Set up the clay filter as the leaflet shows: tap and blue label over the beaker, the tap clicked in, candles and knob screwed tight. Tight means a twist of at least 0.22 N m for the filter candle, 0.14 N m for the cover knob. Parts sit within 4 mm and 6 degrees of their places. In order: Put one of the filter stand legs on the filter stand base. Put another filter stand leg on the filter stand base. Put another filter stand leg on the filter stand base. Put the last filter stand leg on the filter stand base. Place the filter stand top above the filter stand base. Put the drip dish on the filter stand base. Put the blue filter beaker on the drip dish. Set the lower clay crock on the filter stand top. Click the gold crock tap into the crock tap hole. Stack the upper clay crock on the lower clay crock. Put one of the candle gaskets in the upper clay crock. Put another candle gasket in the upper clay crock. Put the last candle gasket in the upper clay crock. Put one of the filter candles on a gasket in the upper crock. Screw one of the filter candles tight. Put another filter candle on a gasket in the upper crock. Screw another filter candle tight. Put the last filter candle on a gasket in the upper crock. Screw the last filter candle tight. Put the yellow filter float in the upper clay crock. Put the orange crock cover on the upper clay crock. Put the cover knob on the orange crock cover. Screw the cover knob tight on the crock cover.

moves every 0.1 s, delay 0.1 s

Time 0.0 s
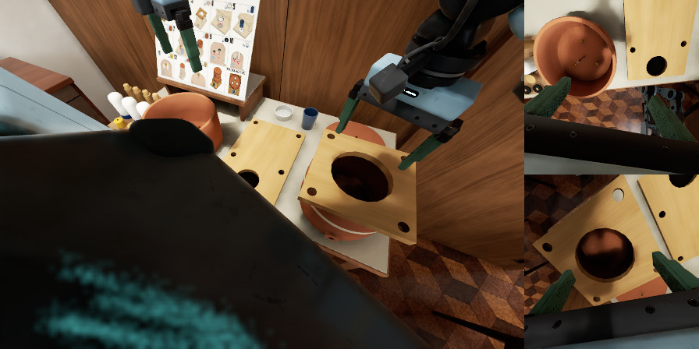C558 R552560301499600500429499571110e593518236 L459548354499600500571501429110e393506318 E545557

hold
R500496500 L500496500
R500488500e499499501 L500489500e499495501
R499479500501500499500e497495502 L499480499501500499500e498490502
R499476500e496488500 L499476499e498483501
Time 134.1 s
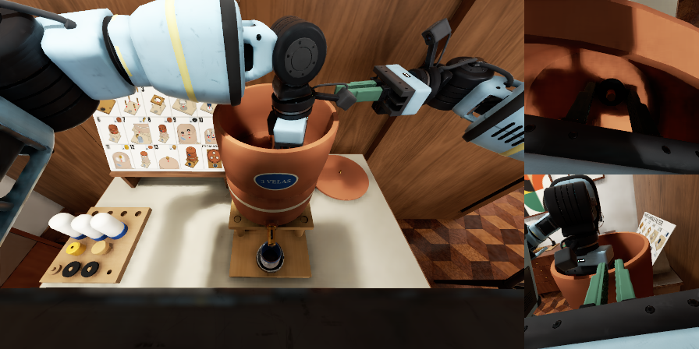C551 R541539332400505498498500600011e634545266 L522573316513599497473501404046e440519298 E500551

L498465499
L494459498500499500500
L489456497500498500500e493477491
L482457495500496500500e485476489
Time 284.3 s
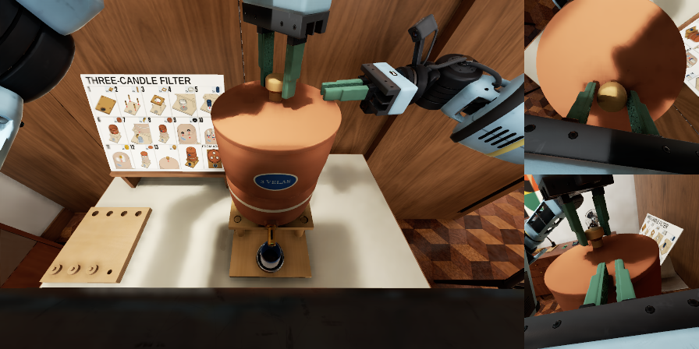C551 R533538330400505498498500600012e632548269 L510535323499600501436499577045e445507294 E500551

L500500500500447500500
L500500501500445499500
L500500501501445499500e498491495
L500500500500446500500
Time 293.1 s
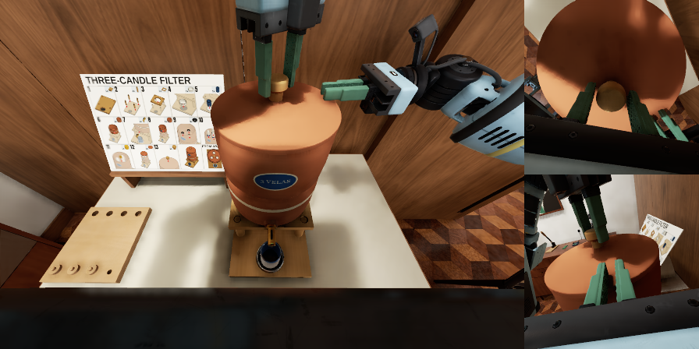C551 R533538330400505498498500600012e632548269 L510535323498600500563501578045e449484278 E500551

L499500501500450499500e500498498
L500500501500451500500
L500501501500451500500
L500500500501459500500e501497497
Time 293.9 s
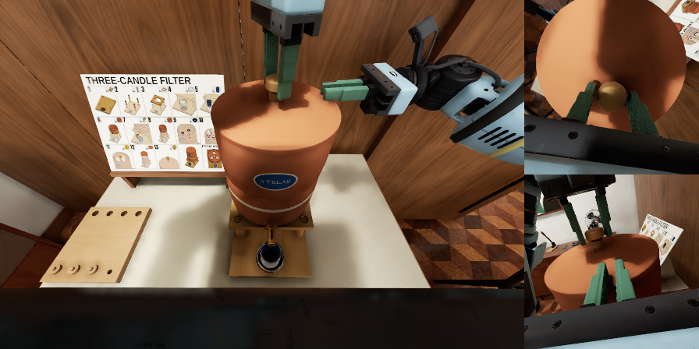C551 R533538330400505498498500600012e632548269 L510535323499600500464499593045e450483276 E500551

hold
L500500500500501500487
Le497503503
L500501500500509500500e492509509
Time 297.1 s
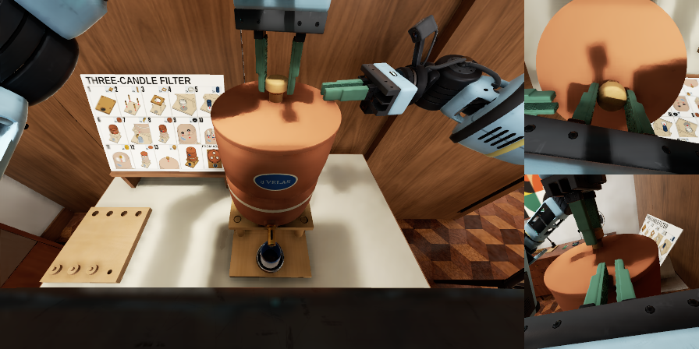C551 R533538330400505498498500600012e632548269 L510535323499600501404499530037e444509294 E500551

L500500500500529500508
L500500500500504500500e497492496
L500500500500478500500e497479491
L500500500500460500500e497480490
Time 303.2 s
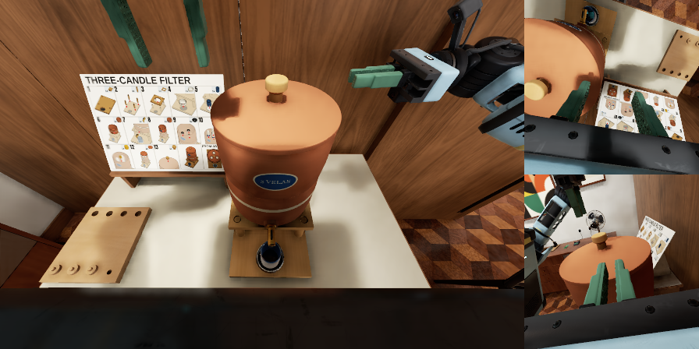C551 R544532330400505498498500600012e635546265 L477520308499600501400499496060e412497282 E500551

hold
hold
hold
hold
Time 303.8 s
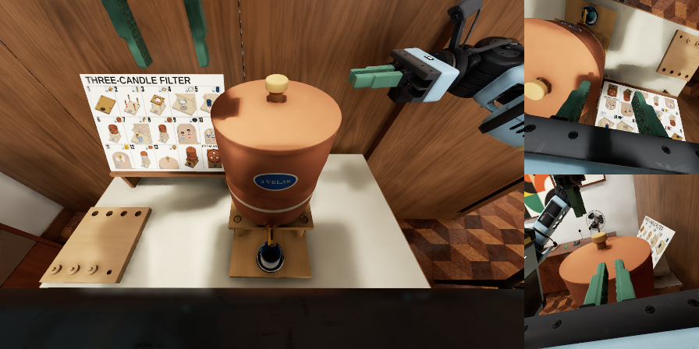C551 R544532330400505498498500600012e635546264 L477520308499600501400499496060e413497282 E500551

done
